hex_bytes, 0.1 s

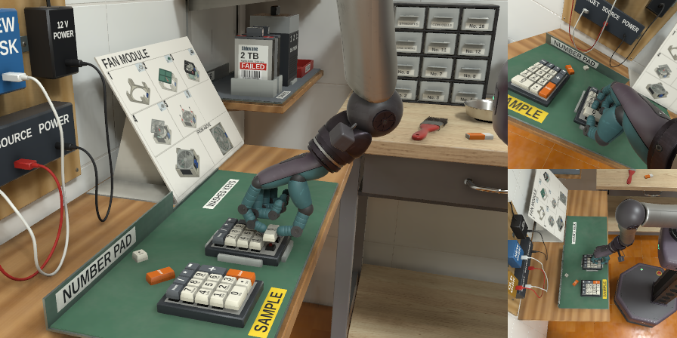R 29 355 727, -14 97 -18, -95 -9 29, 6, tips 18 30 106, 18 60 108, 6 43 70, -10 40 63, -21 40 57. Base. Camera 398, 0 33 95, 100 -1 0

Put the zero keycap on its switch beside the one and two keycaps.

7FA8038237FF7FD80EF49800800800800800800800800800800800800800800800800800800
